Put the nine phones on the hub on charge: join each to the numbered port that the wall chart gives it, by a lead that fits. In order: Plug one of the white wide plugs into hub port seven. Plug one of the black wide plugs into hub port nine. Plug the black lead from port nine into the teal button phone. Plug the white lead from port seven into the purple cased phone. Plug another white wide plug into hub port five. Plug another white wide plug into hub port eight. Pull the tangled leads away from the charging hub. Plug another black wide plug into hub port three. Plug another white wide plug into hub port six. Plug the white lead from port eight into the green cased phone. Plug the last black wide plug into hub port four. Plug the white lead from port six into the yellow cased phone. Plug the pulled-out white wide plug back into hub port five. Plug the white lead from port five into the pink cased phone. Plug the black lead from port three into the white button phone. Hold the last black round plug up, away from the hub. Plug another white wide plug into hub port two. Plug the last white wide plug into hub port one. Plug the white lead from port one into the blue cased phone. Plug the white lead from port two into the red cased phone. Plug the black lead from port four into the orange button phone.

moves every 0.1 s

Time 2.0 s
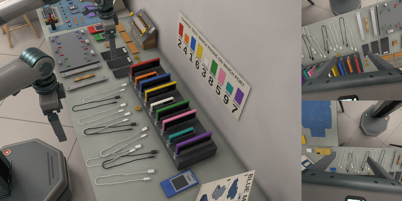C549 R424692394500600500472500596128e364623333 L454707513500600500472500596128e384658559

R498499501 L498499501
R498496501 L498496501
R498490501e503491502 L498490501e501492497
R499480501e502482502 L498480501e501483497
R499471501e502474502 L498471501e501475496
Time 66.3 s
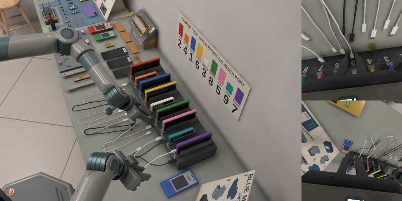C549 R495730367541585533438500578025e433668266 L496773462549584522460500592026e407689505

L498497501
L494490499
L489481496
L482470493
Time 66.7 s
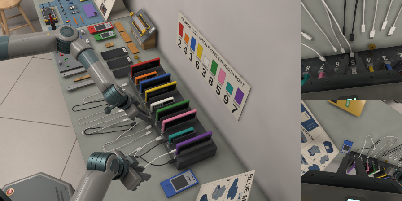C549 R495730367541585533438500578025e433668266 L494770461549584521460500592026e406688506

L479464490
L484466483500499501500
L492476476499498503500
L501493474
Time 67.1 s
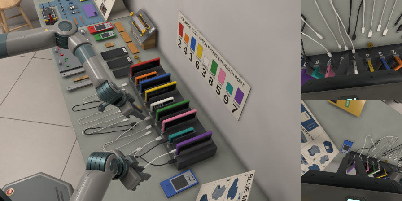C549 R494730367541585533438500578025e433668266 L490760455548585521459500591026e407681507

L506508478499497503500
L506517486499498502500
L504518493
L500512498
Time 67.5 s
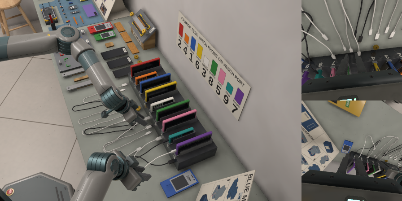C549 R495730367541585533438500578025e433668267 L492765450545587522457500590026e410684500

hold
L499501500
hold
hold
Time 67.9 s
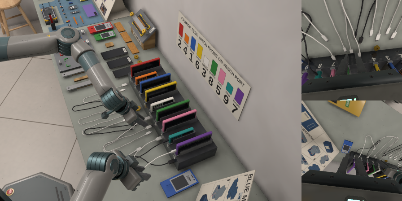C549 R495730367541585533438500578025e433668267 L492766450545586522457500590026e410685500

hold
hold
L503504503503499493497
L508509505506498487500
L511515506509497481500
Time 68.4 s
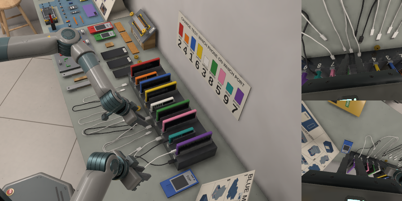C549 R495730367541585533438500578025e433668267 L494767451550583524456500590023e410686499

L512518506510497480500
L510520505509497482500
L507521503507498487500
L504517502504499491500
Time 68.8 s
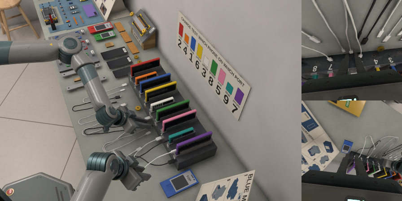C549 R495730367541585533438500578025e433668267 L497774452564569534453500588023e410694495

L501513501
L500507502
hold
L498504501
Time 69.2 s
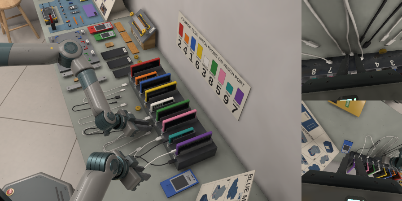C549 R494730367541585533438500578025e433668267 L498777453567565535453501588023e410697494

L498504501500500501477
hold
hold
hold
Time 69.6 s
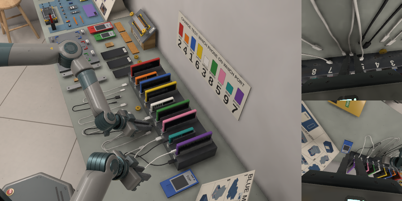C549 R495730367541585533438500578025e433668267 L498777453568565535453501588014e410698494

hold
hold
hold
hold
R502499493 L494498499
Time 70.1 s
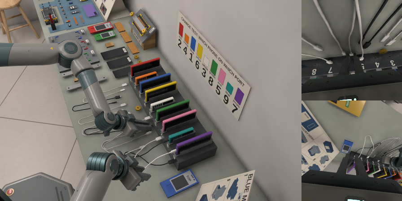C549 R494730367541585533438500578025e433668267 L498777453568565535453501588014e410698493

R505499485 L490491496
R509499476e486499488 L486482490
R511498470e485498488 L486472484500501501500
R512498468 L491470473500502500500
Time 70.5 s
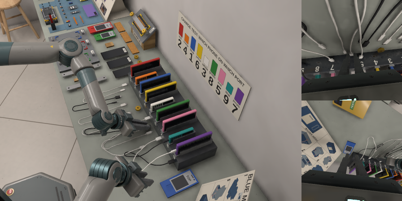C549 R497730360541585533438500578025e429668263 L495773450567566535453501588014e410695494

R512498469 L499472463501503500500
R511499473 L511481454500503500500
R510499477 L521489451500504500500
R506499485 L527496451500504499500e512507451
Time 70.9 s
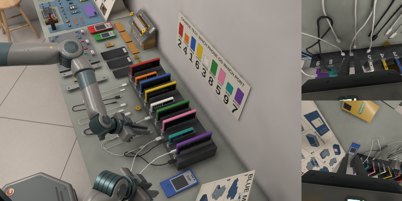C549 R501730351541585533438499578025e424669259 L497766436568566533456500590014e414691485

L529500453500504499500e509510451
L526502456500503499500
L522503461
L517506468500502499500
